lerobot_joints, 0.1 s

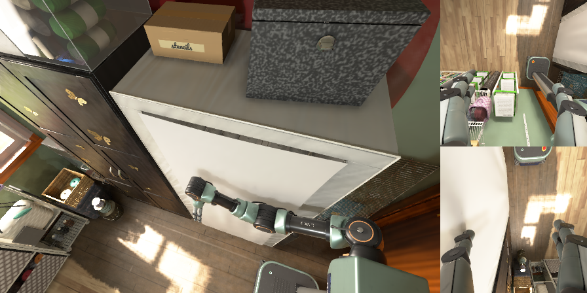R joints 58 0 58 0 -116 -90, 657 -236 1162, 0 0 -100, 0 100 0, 126, tips 0 -75 146, 12 74 147, -12 74 147. L joints 19 133 89 -47 109 -91, 324 498 1539, 0 0 -100, 0 -100 0, 126, tips 0 75 145, 12 -74 147, -12 -74 147. Torso joints 885. Camera 439 -3 2140, 21 -50 -84, -95 -32 -5
{"right_j1.pos": 57.6, "right_j2.pos": -0.1, "right_j3.pos": 58.1, "right_j4.pos": -0.1, "right_j5.pos": -115.7, "right_j6.pos": -90.0, "right_grip.pos": 100, "right_thumb_x.pos": 0.0, "right_thumb_y.pos": -74.9, "right_thumb_z.pos": 145.6, "right_index_x.pos": 11.5, "right_index_y.pos": 73.6, "right_index_z.pos": 146.8, "right_middle_x.pos": -11.5, "right_middle_y.pos": 73.6, "right_middle_z.pos": 146.7, "left_j1.pos": 18.5, "left_j2.pos": 133.1, "left_j3.pos": 89.2, "left_j4.pos": -47.1, "left_j5.pos": 109.1, "left_j6.pos": -90.7, "left_grip.pos": 100, "left_thumb_x.pos": 0.0, "left_thumb_y.pos": 75.1, "left_thumb_z.pos": 145.4, "left_index_x.pos": 11.5, "left_index_y.pos": -74.1, "left_index_z.pos": 146.5, "left_middle_x.pos": -11.5, "left_middle_y.pos": -74.1, "left_middle_z.pos": 146.5, "t1.pos": 885.4}

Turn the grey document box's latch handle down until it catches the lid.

{"right_j1.pos": 58.4, "right_j2.pos": -0.6, "right_j3.pos": 59.1, "right_j4.pos": -0.9, "right_j5.pos": -115.5, "right_j6.pos": -88.1, "right_grip.pos": 91, "right_thumb_x.pos": 0.0, "right_thumb_y.pos": -64.9, "right_thumb_z.pos": 145.6, "right_index_x.pos": 11.5, "right_index_y.pos": 63.6, "right_index_z.pos": 146.8, "right_middle_x.pos": -11.5, "right_middle_y.pos": 63.6, "right_middle_z.pos": 146.8, "left_j1.pos": 18.6, "left_j2.pos": 133.0, "left_j3.pos": 89.2, "left_j4.pos": -47.2, "left_j5.pos": 109.1, "left_j6.pos": -90.7, "left_grip.pos": 100, "left_thumb_x.pos": 0.0, "left_thumb_y.pos": 75.1, "left_thumb_z.pos": 145.4, "left_index_x.pos": 11.5, "left_index_y.pos": -74.1, "left_index_z.pos": 146.5, "left_middle_x.pos": -11.5, "left_middle_y.pos": -74.1, "left_middle_z.pos": 146.5, "t1.pos": 885.4}
